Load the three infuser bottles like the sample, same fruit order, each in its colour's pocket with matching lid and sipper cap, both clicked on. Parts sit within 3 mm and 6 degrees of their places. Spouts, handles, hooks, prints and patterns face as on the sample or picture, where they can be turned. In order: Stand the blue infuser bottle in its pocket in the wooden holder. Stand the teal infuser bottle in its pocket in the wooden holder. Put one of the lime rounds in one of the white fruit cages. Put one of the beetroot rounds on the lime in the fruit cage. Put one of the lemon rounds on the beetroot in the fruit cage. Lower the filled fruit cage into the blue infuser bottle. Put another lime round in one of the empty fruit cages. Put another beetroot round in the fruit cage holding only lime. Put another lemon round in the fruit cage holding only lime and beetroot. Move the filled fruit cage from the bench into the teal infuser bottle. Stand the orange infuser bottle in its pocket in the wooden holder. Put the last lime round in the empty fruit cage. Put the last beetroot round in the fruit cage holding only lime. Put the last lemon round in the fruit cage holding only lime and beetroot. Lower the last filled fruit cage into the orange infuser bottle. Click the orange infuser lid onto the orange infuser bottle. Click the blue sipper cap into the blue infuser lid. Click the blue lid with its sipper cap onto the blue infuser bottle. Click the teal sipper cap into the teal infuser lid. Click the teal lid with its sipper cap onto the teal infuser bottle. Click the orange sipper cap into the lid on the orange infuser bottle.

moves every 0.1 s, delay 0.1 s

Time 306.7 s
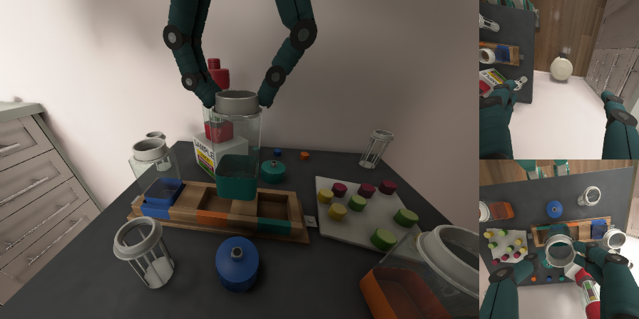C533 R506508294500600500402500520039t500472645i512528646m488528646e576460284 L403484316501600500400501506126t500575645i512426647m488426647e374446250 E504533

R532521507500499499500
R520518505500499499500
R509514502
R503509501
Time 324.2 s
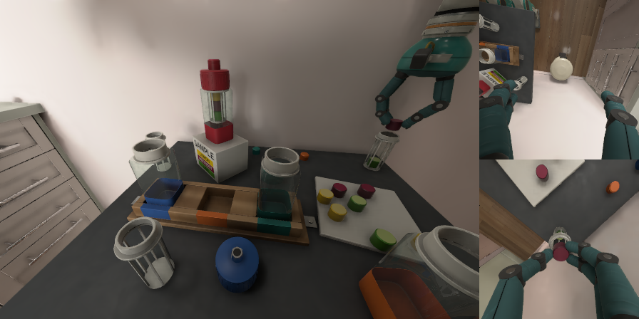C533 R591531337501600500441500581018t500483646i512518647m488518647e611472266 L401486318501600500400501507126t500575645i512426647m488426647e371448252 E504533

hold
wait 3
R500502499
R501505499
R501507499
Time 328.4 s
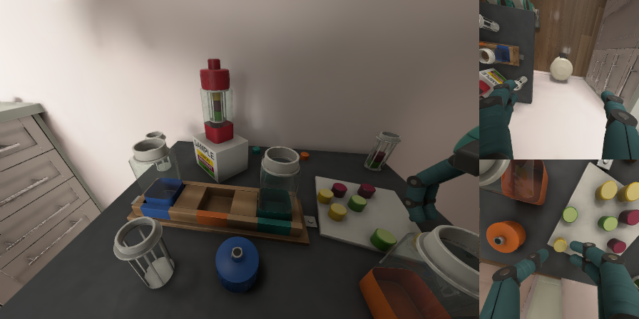C533 R573547281501600499480501598033t500475646i512524647m488524647e633473241 L403485316501600500400501506126t500575645i512426647m488426647e374446250 E504533

R500514500
R500516500t500505500i500495500m500495500
R500513500t500506500i500494500m500494500
R500508500t500506500
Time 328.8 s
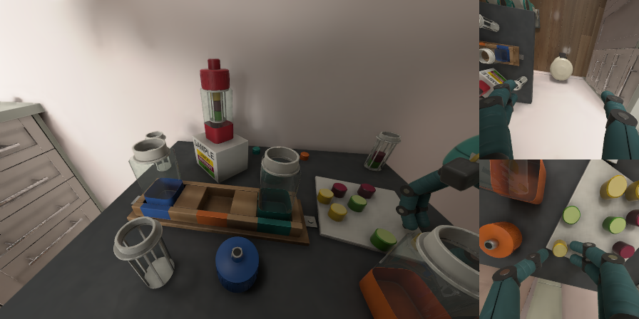C533 R573552281501600499480501598032t500475646i512524647m488524647e632476241 L403485316501600500400501506126t500575645i512426647m488426647e374446250 E504533

R500504500t500506500i500494500m500494500
Rt500506500i500494500m500494500
Rt500501500i500494500m500497500
Rt500504499i500498499m500498499
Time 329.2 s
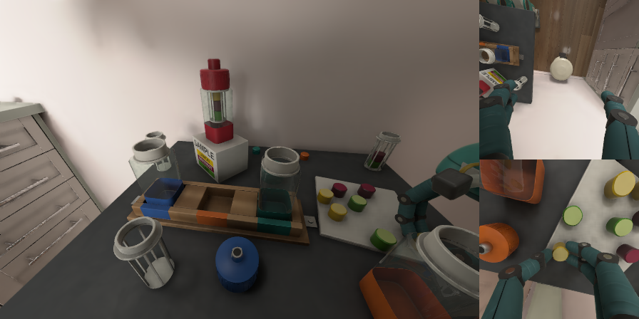C533 R573555281501600500480501598019t500482646i512518647m488518647e632477242 L403485316501600500400501506126t500575645i512426647m488426647e374446249 E504533

Rt500507497i500496498m500495498
Rt500508497
Rt500508497i500495498m500494498
hold
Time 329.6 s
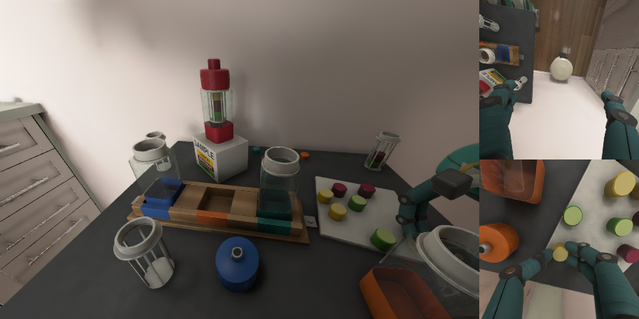C533 R573555281501600499480501598018t500483646i512517647m488517647e632477242 L403485316501600500400501506126t500575645i512426647m488426647e374446250 E504533

R500499501
R501494502
R502488505
R506482516500499500500
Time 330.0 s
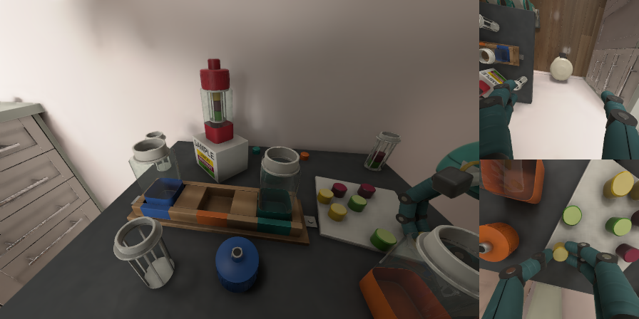C533 R573554282501600499480501598017t500483646i512517647m488517647e632477242 L403485316501600500400501506126t500575645i512426647m488426647e374446250 E504533

R510478528500498500500
R514476539500496500500
R516478546500495500500
R517479549500495500500
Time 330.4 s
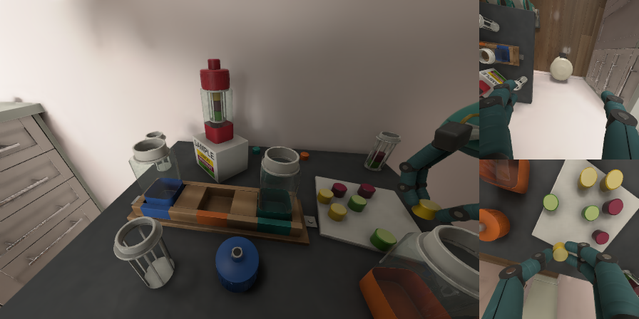C533 R577545293501600500477501597017t500483646i512517647m488517647e631473244 L403485316501600500400501506126t500575645i512426647m488426647e374446250 E504533

R517479549500496500500
R517479548500496499500
R517479547501495499500
R518480548501495499500
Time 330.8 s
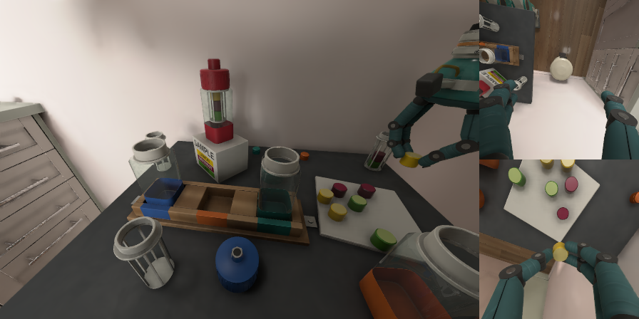C533 R585535314500600499470501596017t500483646i512517647m488517647e625471253 L403485316500600500400500506126t500575645i512426647m488426647e374446250 E504533

R517482546500496499500e477493525
R514488538500497499500
R511493529501498499500
R506501516
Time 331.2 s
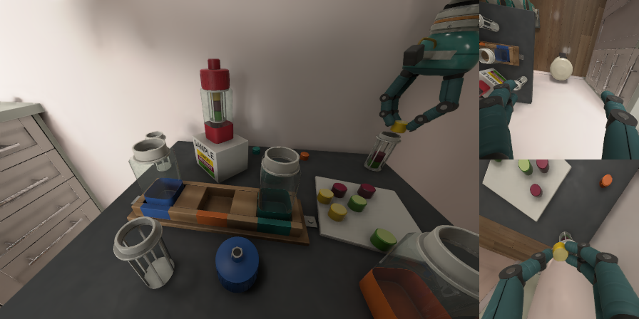C533 R591527333501600499464501593017t500483646i512517647m488517647e616469263 L403485316500600500400500506126t500575645i512426647m488426647e374446249 E504533

R502506505
hold
R500502500
hold
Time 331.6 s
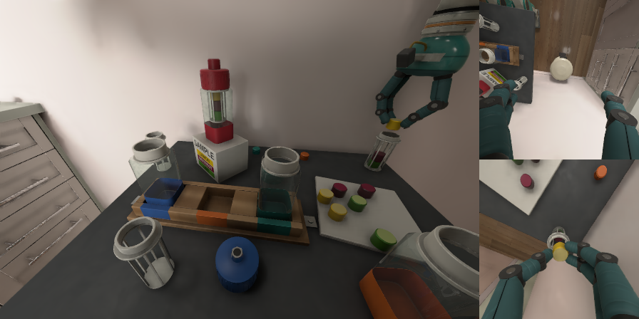C533 R593529337501600500464501593017t500483646i512517647m488517647e613470266 L403485316501600500400501506126t500575645i512426647m488426647e374446250 E504533

hold
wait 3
R501502498
R501504497
R501507498
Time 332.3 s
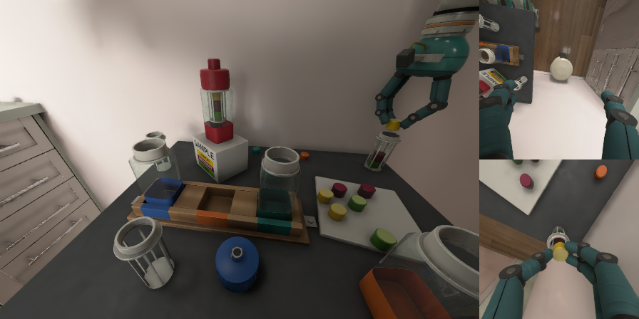C533 R593529337501600500464501593017t500483646i512517647m488517647e613470265 L403485316501600500400501506126t500575645i512426647m488426647e374446250 E504533

R500508499
R500508499
R500506500t500505499i500496499m500496499
Rt500502500i500499500m500499500
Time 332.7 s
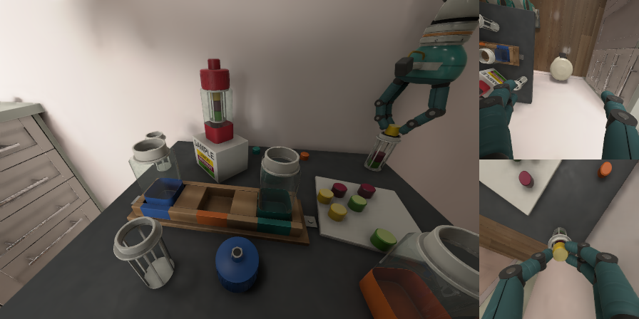C533 R593532336501600500464501593017t500483646i512517647m488517647e614472265 L403485316501600500400501506126t500575645i512426647m488426647e374446250 E504533

R500500500t500499500i500501500m500501500
Rt500498500i500502500m500502500
R500499500t500497500i500503500m500503500
Rt500496500i500505500m500504500
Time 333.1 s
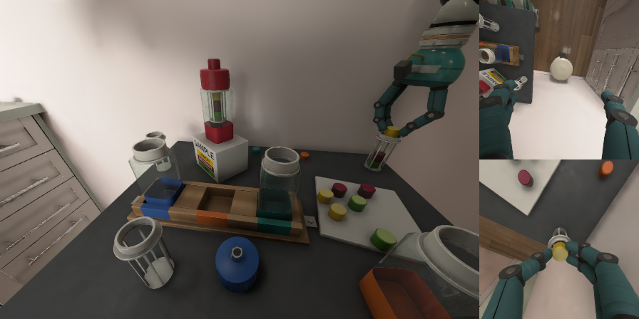C533 R593533336501600500464501593020t500481646i512518647m488518647e614472265 L403485316501600500400501506126t500575645i512426647m488426647e374446250 E504533

Rt500494499i500506499m500505499
hold
Ri500502500
Rt500499500m500501500
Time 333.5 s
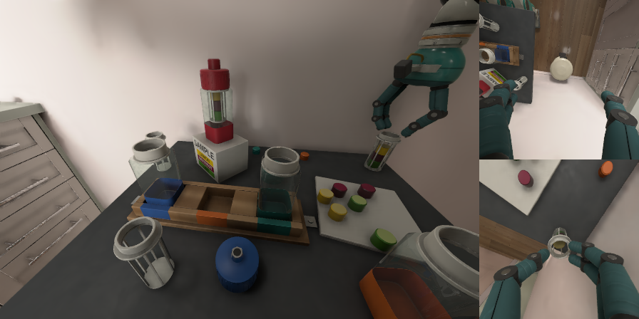C533 R593533336501600500464501593030t500476646i512523646m488523646e614472265 L403485316501600500400501506126t500575645i512426647m488426647e374446250 E504533

R500500500500498501500
R500499500500495501500
R500498500500491500500
R500498500500488500500
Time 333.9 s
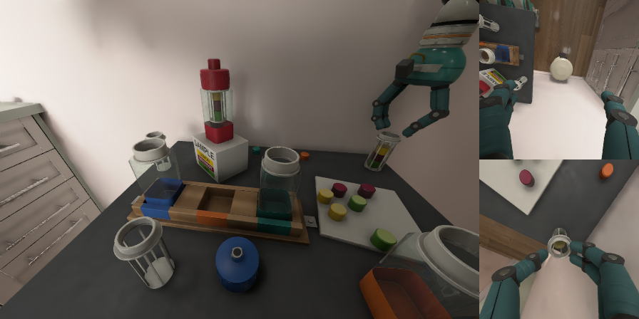C533 R593533336500600500460500592032t500475646i512524647m488524646e614472265 L403485316501600500400501506126t500575645i512426647m488426647e374446250 E504533

R500497501500484500500
R500497501500482500500
R499496501500481500500
R499497500500482500500
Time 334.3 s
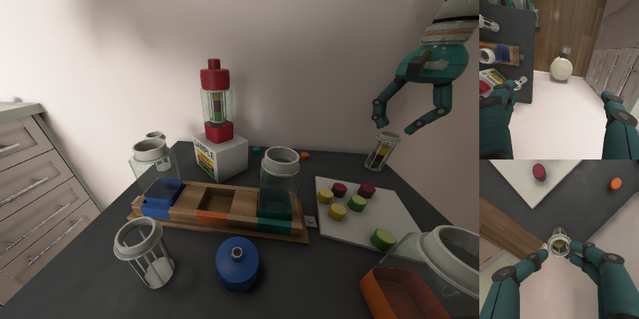C533 R593531336500600500441500581032t500475646i512524647m488524646e614472265 L403485316501600500400501506126t500575645i512426647m488426647e374446250 E504533

R500497500500485500500
R500498500499489499500t500498500i500502500m500502500
R500498500499493499500t500490500i500510500m500510500
R500500500500496500500
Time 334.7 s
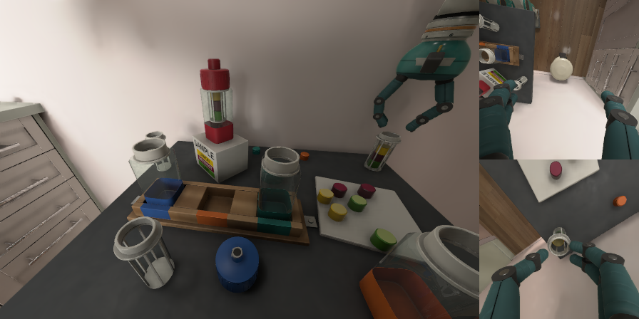C533 R593530336501600500424501565033t500475646i512524647m488524646e614471265 L403485316501600500400501506126t500575645i512426647m488426647e374446250 E504533

hold
R500500500
hold
hold
hold
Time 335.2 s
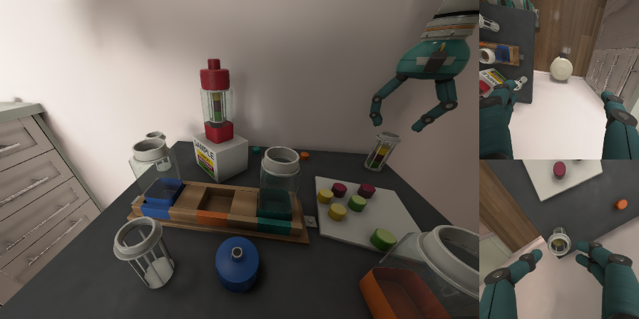C533 R593530336501600500422501563052t500465646i512534647m488534646e614471265 L403485316501600500400501506126t500575645i512426647m488426647e374446250 E504533

R501504500
R501509500
R501513499500500501500e500503500
R501515500e500503500
R501512500
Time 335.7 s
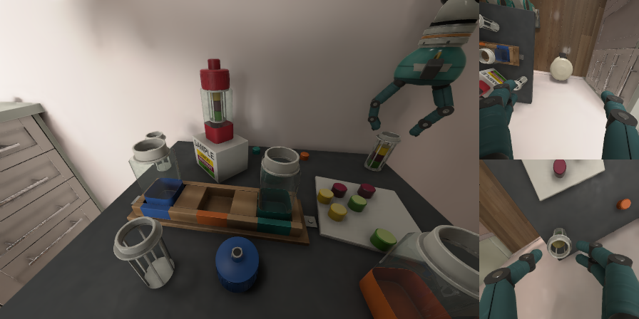C533 R593533336500600500422500562052t500465646i512534647m488534646e614472265 L403485316501600500400501506126t500575645i512426647m488426647e374446249 E504533

R500509500
R500503500
hold
hold
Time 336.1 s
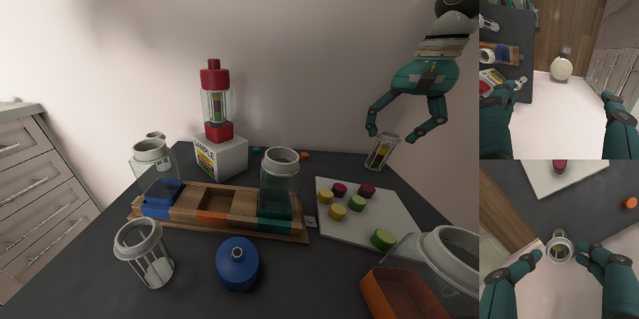C533 R594537336500600500422500563052t500465646i512534647m488534646e614473265 L403485316501600500400501506126t500575645i512426647m488426647e374446249 E504533

hold
R500501500t500505500i500494500m500495500
hold
Rt500505500m500495500
Rt500505500i500494500m500495500
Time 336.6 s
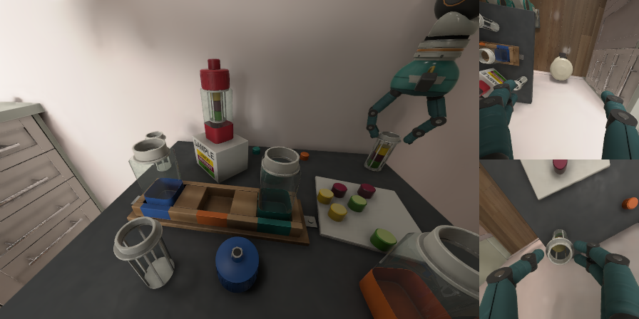C533 R594537336500600500422500563044t500469646i512529647m488530647e614474265 L403485316501600500400501506126t500575645i512426647m488426647e374446249 E504533

Rt500506500i500494500m500495500
Ri500494500m500495500
Rt500506500i500494500m500495500
Rt500500499i500499500m500495500
R500500500i500500499m500495500
